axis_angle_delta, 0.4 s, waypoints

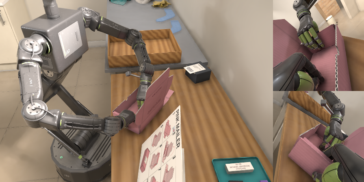R 485 -176 809, 0 28 -96, 4 96 28, 10, tips 15 37 123, 22 63 127, 4 60 127, -14 58 121, -25 57 108. L 500 -36 796, 6 -23 -97, -23 94 -24, 0, tips 10 -52 117, 19 -45 123, 1 -57 126, -12 -51 122, -27 -53 109. Base. Camera 855 -858 1639, -33 71 -62, 92 39 -3

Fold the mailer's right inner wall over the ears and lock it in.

right position: 0.4 -0.5 0.6; rotation: 0.37 -0.39 -0.84 1.7; gripper: 0.0; thumb: -0.1 1.1 -0.3; index: -0.1 -0.3 -0.2; middle: 0.0 -0.4 -0.1; ring: 0.2 -0.8 -0.3; little: 0.2 -0.9 -0.4
left position: -0.2 0.6 -1.8; rotation: 0.81 0.58 0.04 2.0; thumb: 0.1 1.1 0.3; index: 0.6 -0.6 0.2; middle: 0.2 0.7 -0.1; ring: 0.0 -0.1 0.0; little: 0.0 0.0 0.0
base: 0.0 0.0 0.0
